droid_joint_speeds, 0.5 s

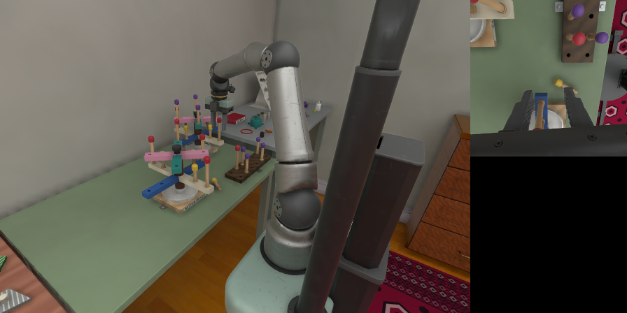R joints 44 25 18 85 -8 71 60, 503 -283 239, 0 1 -100, -100 -8 0, 40. Torso joints 464. Base. Camera -98 526 618, 48 -75 -46, -83 -55 4

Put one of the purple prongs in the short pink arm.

[0.33, 0.21, 0.00, 0.02, -0.09, -0.21, -0.55, 0.64, 0.001, 0.000, 0.000, 0.000]
